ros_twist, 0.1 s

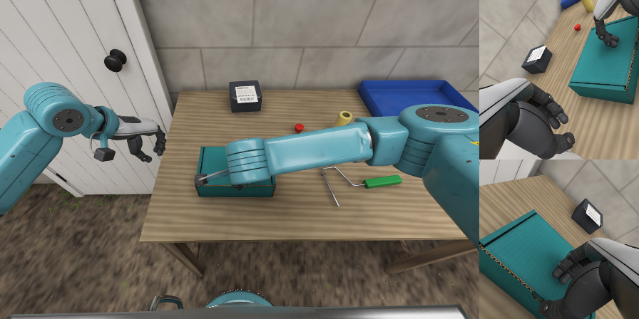R 430 -6 87, -5 0 -100, 100 -2 -5, 38, tips 15 21 125, 21 74 126, 4 74 126. L 468 216 142, -5 4 -100, -81 59 6, 16, tips 16 -33 123, 21 -63 125, 4 -66 125. Base. Head -1 53. Camera 134 -2 559, 60 -1 -80, -2 -100 0

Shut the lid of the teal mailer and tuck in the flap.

right_twist: {linear: {x: -0.004, y: 0.000, z: -0.007}, angular: {x: 0.00, y: 0.41, z: 0.01}}
right_gripper: {position: 0.040}
right_thumb: {thumb_x: 0.003, thumb_y: -0.014, thumb_z: -0.001}
right_index: {index_x: 0.001, index_y: 0.011, index_z: -0.001}
right_middle: {middle_x: 0.000, middle_y: 0.011, middle_z: -0.001}
left_twist: {linear: {x: 0.000, y: 0.000, z: 0.000}, angular: {x: 0.00, y: 0.00, z: 0.00}}
left_gripper: {position: 0.017}
left_thumb: {thumb_x: 0.000, thumb_y: 0.058, thumb_z: 0.017}
left_index: {index_x: 0.000, index_y: -0.031, index_z: 0.007}
left_middle: {middle_x: 0.000, middle_y: -0.020, middle_z: 0.010}
cmd_vel: {linear: {x: 0.000, y: 0.000}, angular: {z: 0.00}}
head: {pan: 0.00, tilt: 0.00}
